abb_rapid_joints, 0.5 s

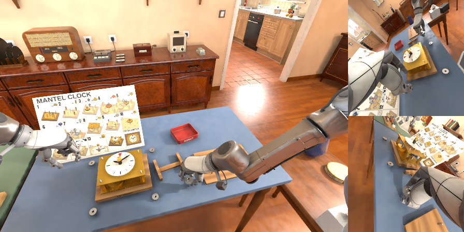R joints 71 72 -119 124 -12 -21 91, 478 -187 25, 3 6 -100, 64 76 7, 3, tips 17 38 133, 18 65 133, 7 48 68, -11 47 60. L joints 100 69 -131 101 -11 26 88, 591 219 159, 1 -3 -100, -25 97 -3, 21, tips 14 -24 134, 17 -77 136, 7 -47 80, -11 -44 71. Torso joints 727. Base. Camera 139 -25 639, 76 -23 -61, -28 -96 0
T_ROB_R: MoveAbsJ [70.8,71.5,-118.9,124.1,-12.4,-20.5,90.6], vmax, fine, tool0;
T_ROB_R: g_MoveTo 2.7;
T_ROB_R: Set_thumb [16.6,37.8,132.6];
T_ROB_R: Set_index [17.7,65.1,133.5];
T_ROB_R: Set_middle [7.0,48.3,68.0];
T_ROB_R: Set_ring [-10.7,47.1,60.1];
T_ROB_L: MoveAbsJ [100.1,69.3,-130.8,100.9,-11.1,26.4,88.0], vmax, fine, tool0;
T_ROB_L: g_MoveTo 21.3;
T_ROB_L: Set_thumb [14.3,-24.5,134.1];
T_ROB_L: Set_index [16.7,-77.1,135.6];
T_ROB_L: Set_middle [6.6,-46.8,80.3];
T_ROB_L: Set_ring [-10.6,-43.6,71.0];
Set_torso [726.6];
Set_base [0.0,0.0,0.0];

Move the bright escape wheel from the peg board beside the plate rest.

T_ROB_R: MoveAbsJ [71.5,71.8,-119.2,124.4,-11.9,-20.4,90.5], vmax, fine, tool0;
T_ROB_R: g_MoveTo 3.6;
T_ROB_R: Set_thumb [16.6,36.8,132.6];
T_ROB_R: Set_index [17.7,66.2,133.5];
T_ROB_R: Set_ring [-10.7,47.2,60.1];
T_ROB_L: MoveAbsJ [103.3,67.7,-130.4,102.3,-13.4,25.7,93.9], vmax, fine, tool0;
T_ROB_L: g_MoveTo 16.8;
T_ROB_L: Set_thumb [14.3,-25.6,134.0];
T_ROB_L: Set_index [15.8,-74.9,135.6];
T_ROB_L: Set_middle [6.6,-47.8,80.3];
T_ROB_L: Set_ring [-10.6,-43.6,72.0];
Set_torso [723.2];
